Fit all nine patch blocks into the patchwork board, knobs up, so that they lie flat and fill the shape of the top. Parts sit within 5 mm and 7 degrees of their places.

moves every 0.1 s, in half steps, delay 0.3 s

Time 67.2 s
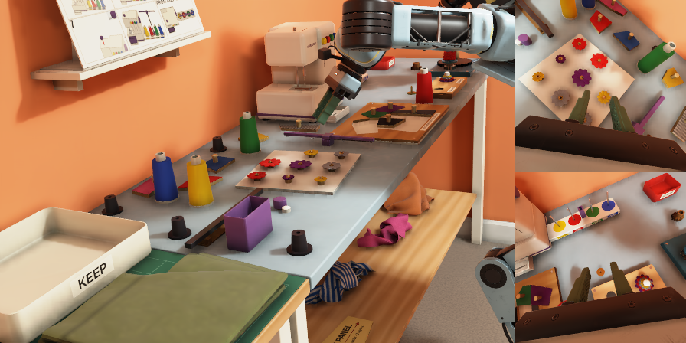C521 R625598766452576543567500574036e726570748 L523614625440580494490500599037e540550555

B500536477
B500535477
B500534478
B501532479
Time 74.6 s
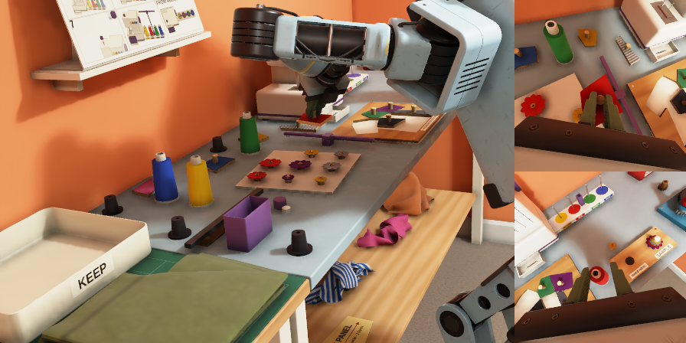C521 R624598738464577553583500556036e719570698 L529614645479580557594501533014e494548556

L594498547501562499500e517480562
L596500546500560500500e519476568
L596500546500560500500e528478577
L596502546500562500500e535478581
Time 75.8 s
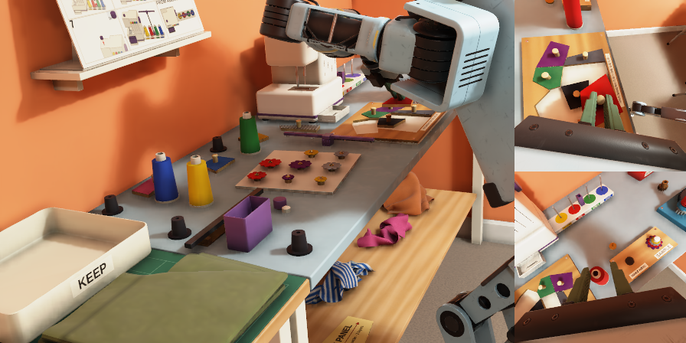C521 R624599738464577553583500556036e719570698 L592622675552580530550499413014e511552604

L499530499
L499510501
hold
L500500500
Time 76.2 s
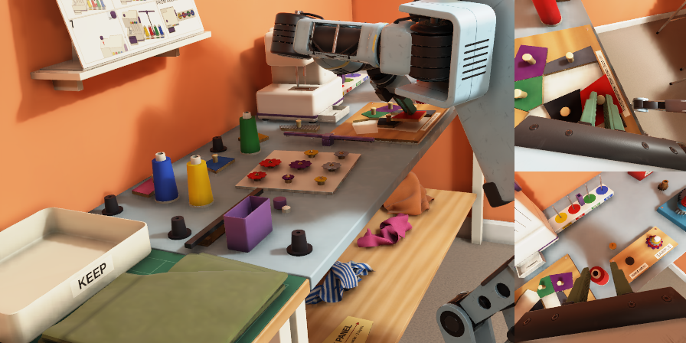C521 R624598737464577553583500556036e719570698 L593630676554580527546500411014e514560609

hold
hold
L500500500
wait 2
L501502501
L504502504
L507502507
L508504506
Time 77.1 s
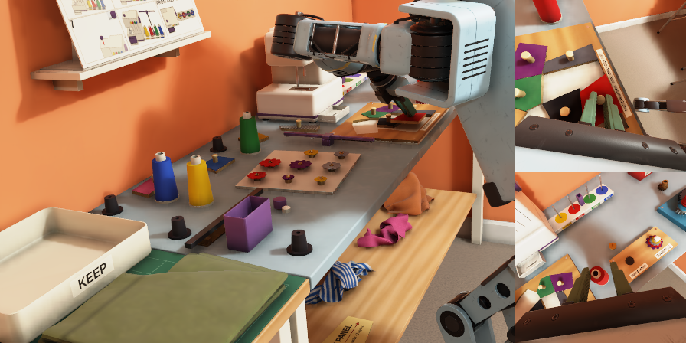C521 R624598738464577553583500556036e719570698 L593630676553580528546500411014e514560609

L506508503
L500510500
L499508501
L500506500
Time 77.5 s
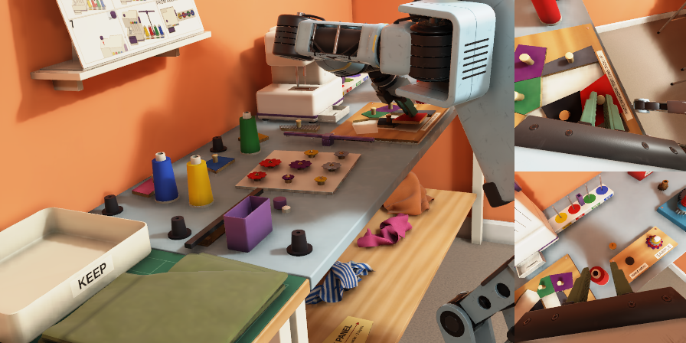C521 R624598738464577553583500556036e719570698 L595631677553580527546500411014e515561610

L501506499
L500506500
L501506501
L504506504500502500500
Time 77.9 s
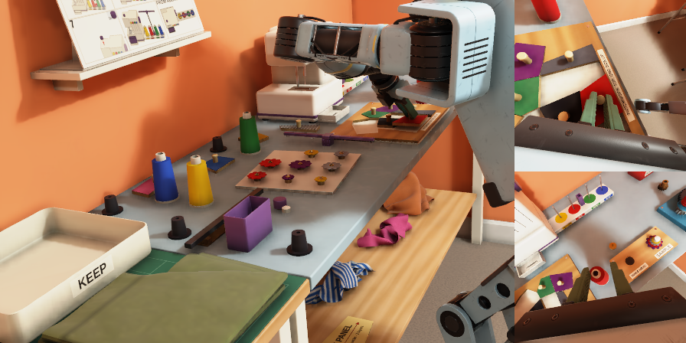C521 R624598738464577553583500556036e719570698 L595633677553580528546500411014e516562610

L504506504
L501506504
L499506501
hold
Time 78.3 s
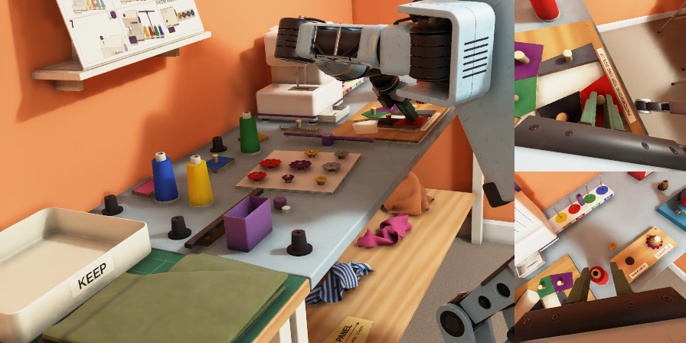C521 R624598738464577553583500556036e719570698 L595634678554580527545500411014e516563611

hold
L500502500500500500522
hold
hold
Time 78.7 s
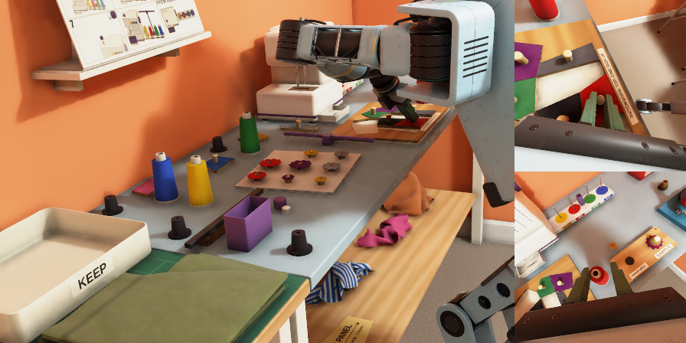C521 R624598738464577553583500556036e719570698 L595635678554580527545500411014e516564611

hold
L500494500
L500478500
L494462497500498500500
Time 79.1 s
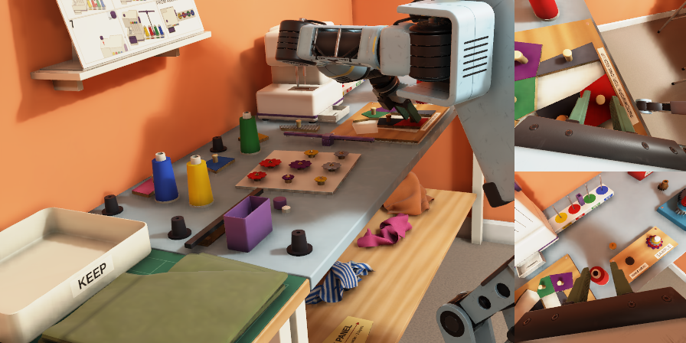C521 R624598738464577553583500556036e719570698 L595635678554580527545500411036e516564611

L480448491500492500500
L455450483500478500500e471448462
L421464474501462499500e457436436
L397478470501450499500
